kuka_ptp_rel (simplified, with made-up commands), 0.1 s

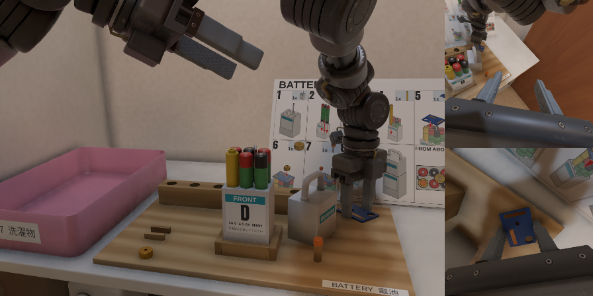R joints 59 19 -142 13 -32 41 -93, 578 -478 824, 0 0 -100, 57 -82 0, 50. L joints 26 -7 -79 120 -21 -72 58, 251 -249 1149, 28 -82 -50, -87 -44 22, 60. Torso joints 945. Camera -197 -267 1178, 96 8 -27, 7 -100 -4

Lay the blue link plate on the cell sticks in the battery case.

R: PTP_REL {A1 0.01, A2 0.03, A3 0.17, A4 0.03, A5 -0.12, A6 -0.09, A7 -0.15}
R: GRIP(40.3)
